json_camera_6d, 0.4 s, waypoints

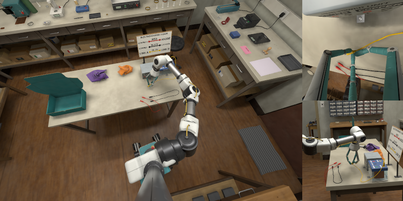R -12 -159 1119, -27 55 79, 91 42 2, 10, tips 0 -9 200, 12 7 167, -9 7 201. Base. Camera 1820, 0 -40 -92
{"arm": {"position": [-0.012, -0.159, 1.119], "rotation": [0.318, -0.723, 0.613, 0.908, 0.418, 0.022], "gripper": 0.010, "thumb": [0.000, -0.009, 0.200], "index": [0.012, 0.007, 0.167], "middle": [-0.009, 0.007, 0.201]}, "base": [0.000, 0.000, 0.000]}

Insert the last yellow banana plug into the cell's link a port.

{"arm": {"position": [0.018, -0.230, 1.085], "rotation": [0.072, -0.945, 0.319, 0.935, 0.175, 0.308], "gripper": 0.000, "thumb": [0.000, 0.002, 0.196], "index": [0.012, 0.007, 0.167], "middle": [0.004, -0.008, 0.195]}, "base": [0.000, 0.000, 0.000]}
